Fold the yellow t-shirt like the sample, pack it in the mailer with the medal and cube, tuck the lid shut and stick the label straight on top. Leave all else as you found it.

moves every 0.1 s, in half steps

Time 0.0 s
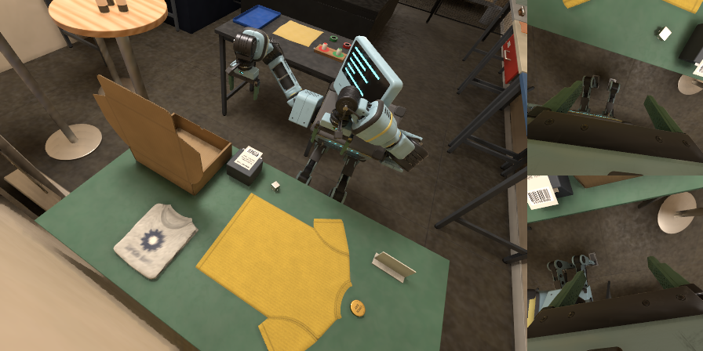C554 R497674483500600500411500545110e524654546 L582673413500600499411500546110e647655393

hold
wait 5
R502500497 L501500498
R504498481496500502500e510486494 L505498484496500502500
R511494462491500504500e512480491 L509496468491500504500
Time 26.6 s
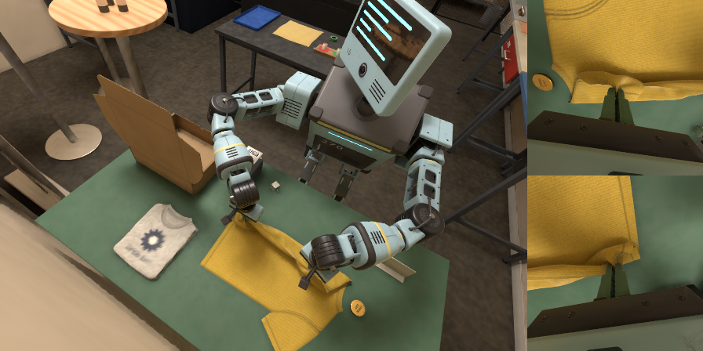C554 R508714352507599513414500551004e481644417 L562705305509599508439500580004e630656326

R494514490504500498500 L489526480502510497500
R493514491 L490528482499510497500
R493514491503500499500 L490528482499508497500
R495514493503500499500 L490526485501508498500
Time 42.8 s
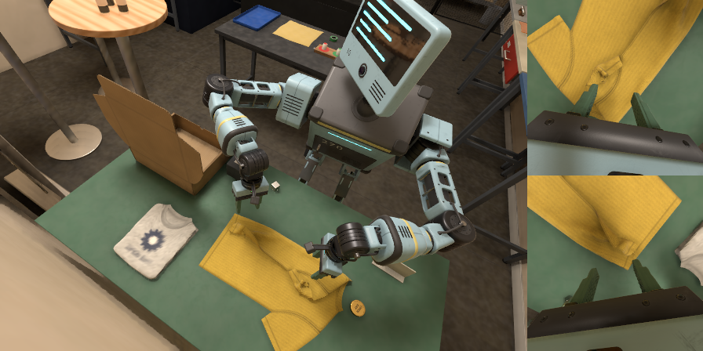C554 R508699353499598482408492461061e475637433 L563700306482598496524508597060e649654320

R481520489510464503500 L493520484499536490500
R482522487510464503500 L494520483499534490500
R482520487510466503500 L494520483499532490503
R481520489510468503500 L495520485499532490500
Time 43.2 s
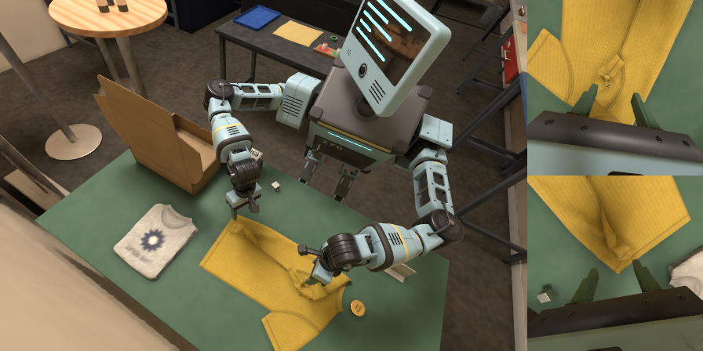C554 R504703351501599488420493441061e476639429 L562704302488599499546506589060e643655322

R483518490510470503503 L495518485497530489505
R484516491510472503500 L495516485498528492500
R484516491510472503500 L495516488498526492500
R487516490508476502500 L497516489498524492500
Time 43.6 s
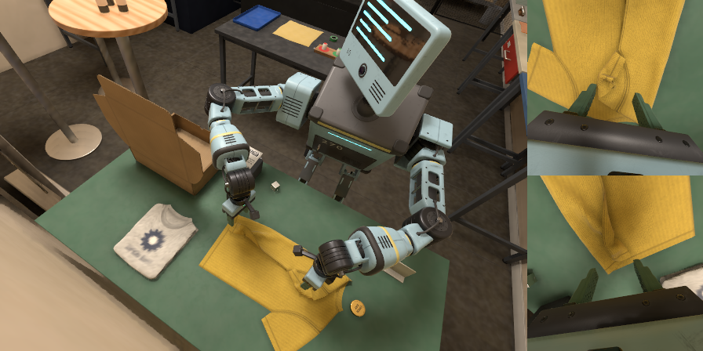C554 R500708349501600496437498422064e478640424 L560708299496600500566503575065e636656324

R487514490506478501500 L494512490500522493500
R488510493505480503500 L496510491499518495500
R490510497505484503503e503510490 L498510492499516495500
R495506497 L499506495e488494505
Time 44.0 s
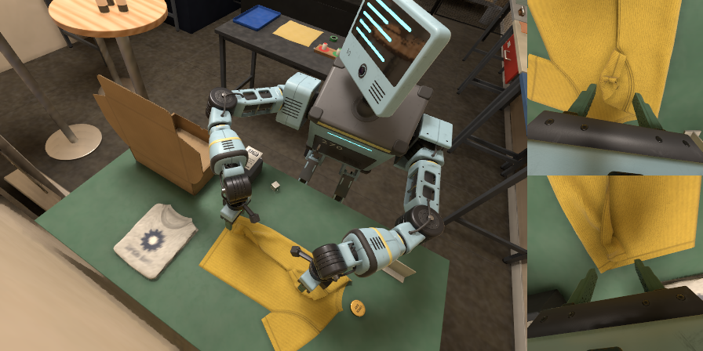C554 R498710348500600500448500415067e479642421 L560710297500600500576500566065e632657325

R498502499500496500500
hold
R500500500500500500500
hold
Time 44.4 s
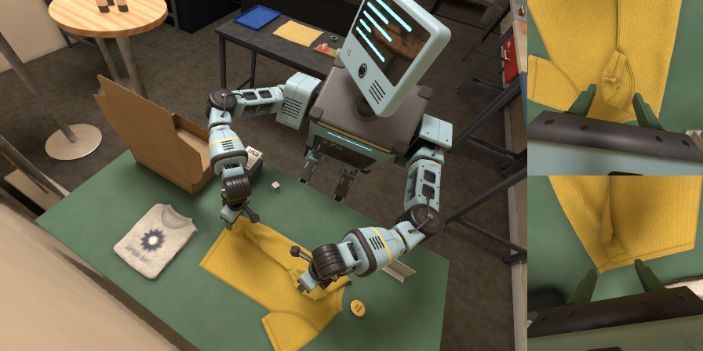C554 R498710347500600500449500414067e479642421 L559710297500600500575500566065e631656326

hold
hold
R501514498496500502500 L500514496496496502500
R499532497491500504497 L501528491493490505500
R499544497488500505500 L503538488490484506500
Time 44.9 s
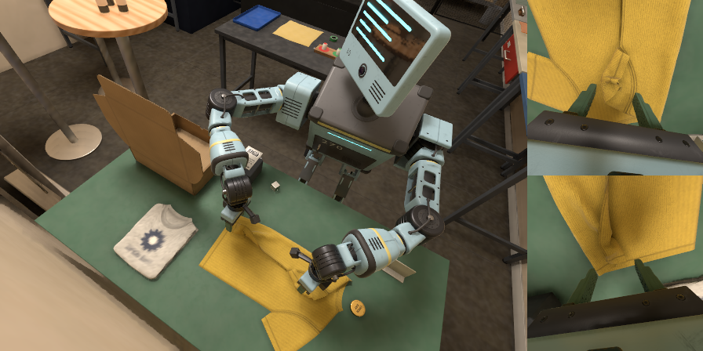C554 R498713347498600497449496414064e479643422 L560713296499600497573503568065e633658325

R500546496487500506500 L501540487488482509500
R502544497488500505500 L501540487489484507500
R501536498491500504500e494520506 L501532487491488507500e506510497
R500520500 L499518495495492504500e510506499
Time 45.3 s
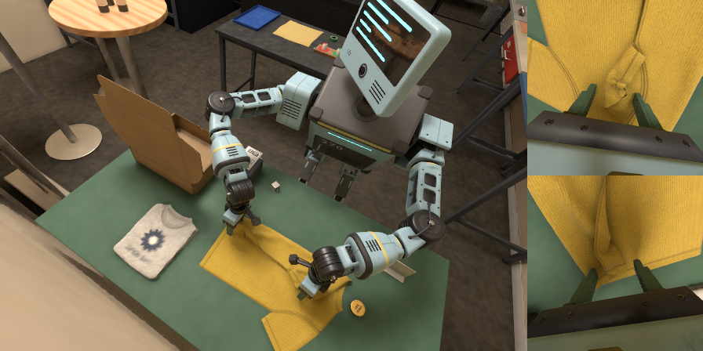C554 R498723346494599489449487415064e477647423 L560721293494599489564512576065e636661324

R500506500497500501500
L502502501
hold
hold
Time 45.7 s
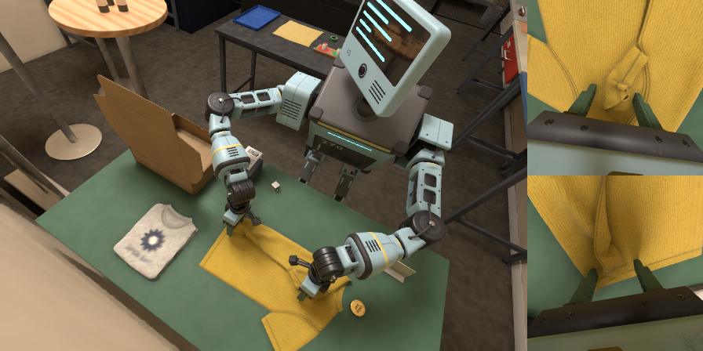C554 R498723346494599487449486415064e477648424 L560722293494599488563513577065e636662324

R500502500
hold
R500500500500500500495 L500500500500500500496
R498500496 L498500496
